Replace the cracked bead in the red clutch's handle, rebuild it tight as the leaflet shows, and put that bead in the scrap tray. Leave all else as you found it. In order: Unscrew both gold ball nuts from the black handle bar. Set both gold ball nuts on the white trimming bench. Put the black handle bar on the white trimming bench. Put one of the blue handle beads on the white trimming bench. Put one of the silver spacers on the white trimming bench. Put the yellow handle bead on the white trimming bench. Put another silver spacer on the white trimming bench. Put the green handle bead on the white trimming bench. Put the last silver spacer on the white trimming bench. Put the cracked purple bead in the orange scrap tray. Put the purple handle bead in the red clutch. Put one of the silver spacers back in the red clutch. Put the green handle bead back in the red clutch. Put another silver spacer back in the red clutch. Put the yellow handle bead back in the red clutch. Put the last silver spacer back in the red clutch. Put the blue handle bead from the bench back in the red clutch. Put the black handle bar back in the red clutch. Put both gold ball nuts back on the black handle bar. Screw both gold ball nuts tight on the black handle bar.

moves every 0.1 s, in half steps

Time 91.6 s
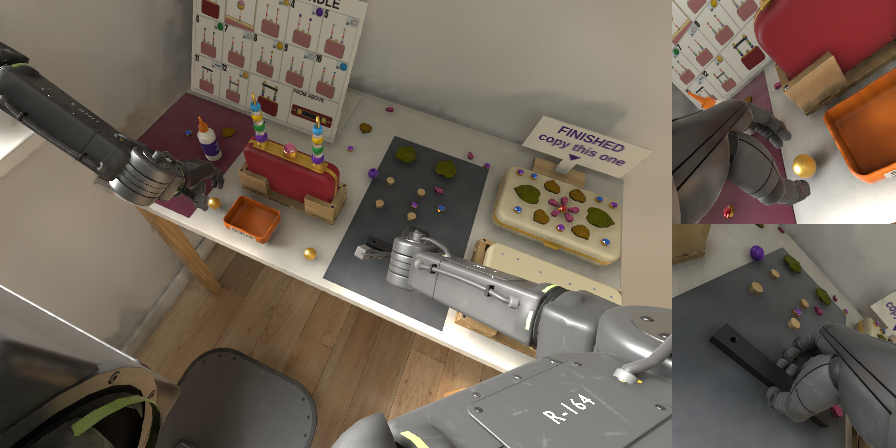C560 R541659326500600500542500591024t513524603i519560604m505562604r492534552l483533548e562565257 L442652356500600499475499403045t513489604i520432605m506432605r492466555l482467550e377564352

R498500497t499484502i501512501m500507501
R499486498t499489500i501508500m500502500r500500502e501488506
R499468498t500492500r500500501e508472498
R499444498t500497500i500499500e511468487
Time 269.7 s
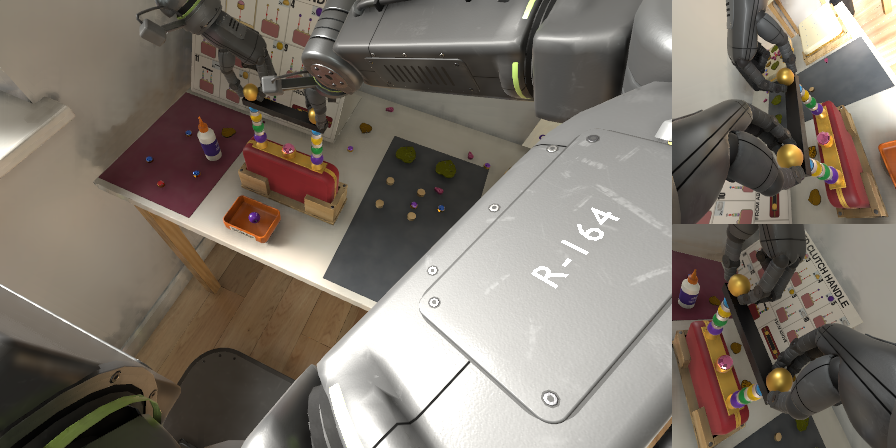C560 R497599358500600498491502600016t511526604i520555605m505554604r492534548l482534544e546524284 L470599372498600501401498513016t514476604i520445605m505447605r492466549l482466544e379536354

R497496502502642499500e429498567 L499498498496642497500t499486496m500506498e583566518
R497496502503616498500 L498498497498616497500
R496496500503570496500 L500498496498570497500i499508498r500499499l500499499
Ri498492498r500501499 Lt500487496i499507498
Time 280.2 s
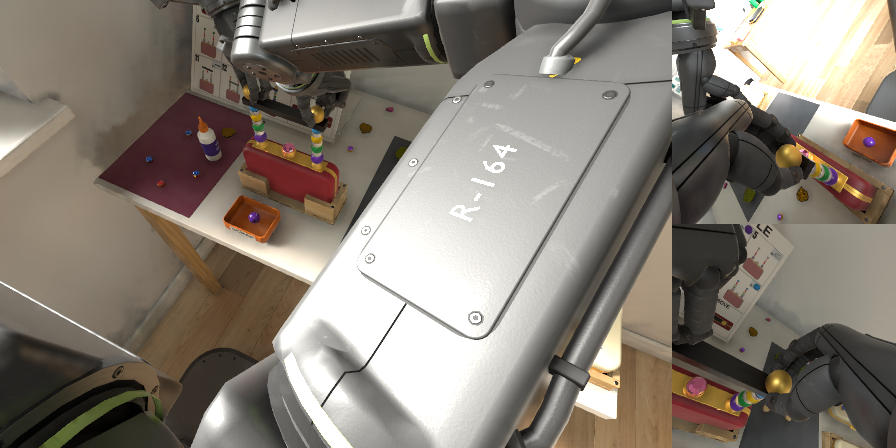C560 R497599359499600500559500581016t511523604i521553605m505553604r492534548l482534543e536522293 L470599372500600500434500575016t513475604i520445605m505447605r492466548l482466543e391545356

Rt504511497r500501499 Li499508498m500507497
Ri498493498m500498499r500501499 L498498497500500500500
Lt501487496r499499500
Rt503512497r500501500 Lt501488496
Rt503511497 Lt501489497i498506498m500506498
Rt501505499i499497499m500499500 Lt501495499i499503499m500503499
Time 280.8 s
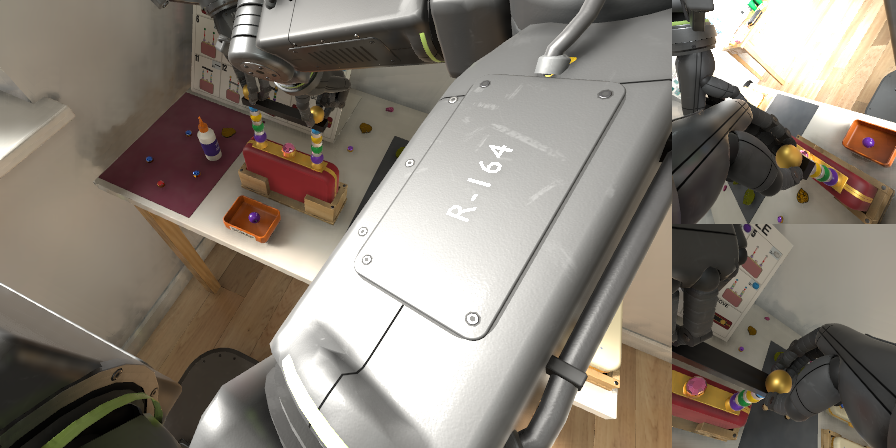C560 R497598359500600499559501580017t512523604i520553605m505553604r492536547l482535543e535522294 L470599371500600500434500575017t512475604i520445605m505446605r491464547l482465542e392546356

R499500498502498499500t500499500i500501500m500501500r500499500 L499498498500496500500t500501500i501500500m500499500r501500500
R499500498500464500500t500499500 L499498498501462502500i501499500
R499500498500416500500t500499500i500502500m500502500e548502459 L499500498501416502500t500501500i500498500m500498500e437478494
R500498496500378500500t500498500i500502500m500502500 L498500497501378502500t500502500i500498500m500498500
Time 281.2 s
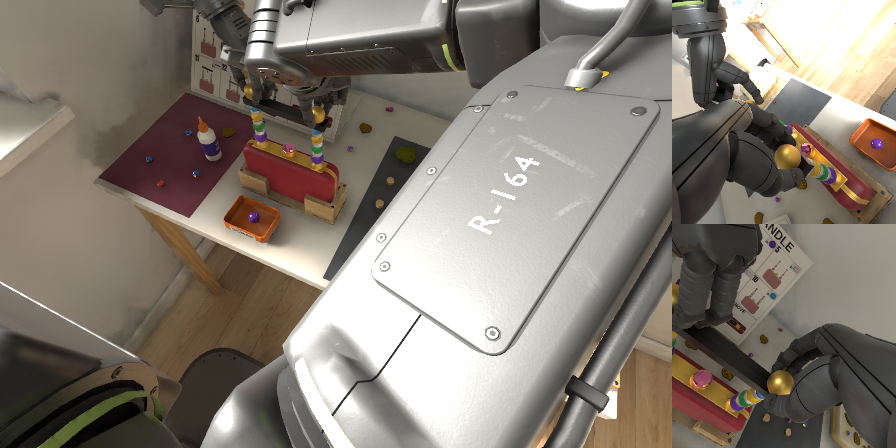C560 R497599359500600499543501590021t512521604i520555606m505555605r492535547l482535543e539523291 L470599372499600500421499561020t512477604i521443605m505444606r492464547l482465542e387544356

R502498495500362500500t500496500i500504500m500504500e558500443 L497498495502362499500t500504500i500496500m500497500e430428484
R502498495501368502500t500495500i500507500m500506500r500499503l500500502 L499498494500368496500t500506500i499494500m500494500r500501503l501502502e462404480
R502498499502382503500t501497500i500505500m500506500l500499503e533518473 L500498496500382496500i499494500l500502504e492404482
R502496503504394503500i500504500m500503500r500499506l500498505 L499498494500396496500i499495500r500502504l500501503e503444489
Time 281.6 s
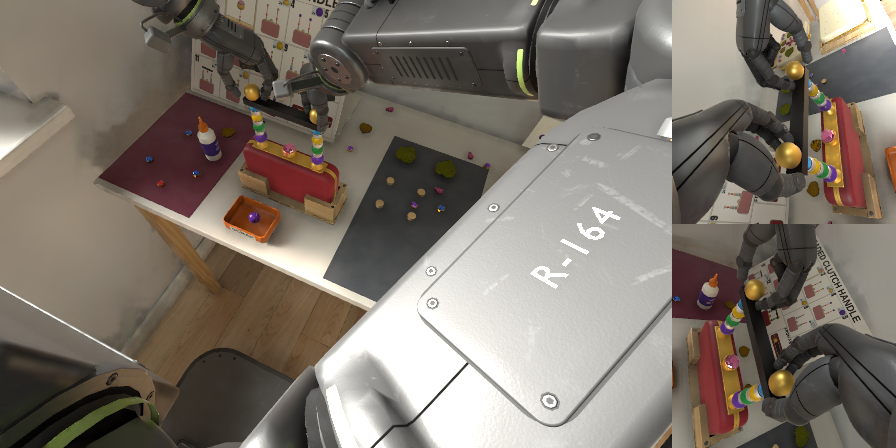C560 R497599358501600498461502592032t512517604i520561606m505562605r492534550l482534545e547523283 L469599372498600500402498480032t512482604i520437605m505437606r492465550l482467545e379530353

R502498503504396503500l500499503 L502498495501396497500i499497500m501500500r499501505l500500505e504494500
R501498502502390503500l500500503 L503498496501390497500i499499500
R502500499499380503500r500500502 L502498499503378496500
R501498497499368503500i500499500 L503496498503368498500i500502500r500500502e575498511
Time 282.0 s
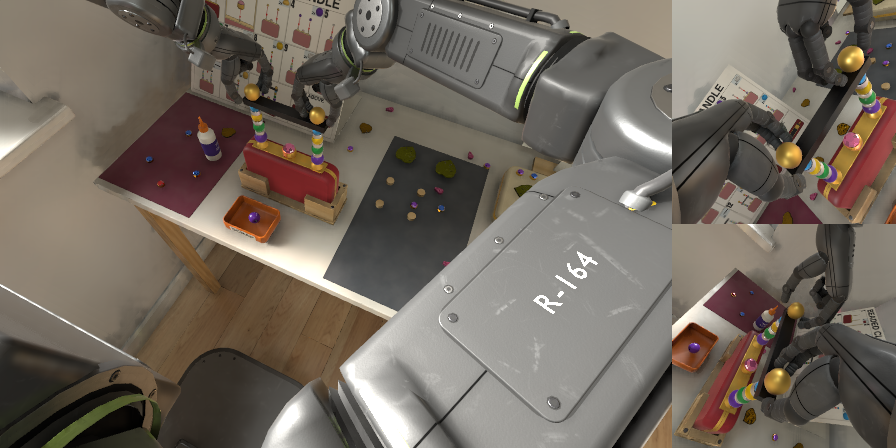C560 R498599359502600499412502548033t513517604i520563606m505562605r492533554l482533549e550538284 L469599371499600499435498424033t512483604i519436605m506438605r491466554l482467549e381530353

R498498497500372504500r500500502l501499501 L503496498503374498500l500500501e597478506
R495498496500412504500 L501496497504412500500
R495498496499456503500 L501496497503456501500
hold
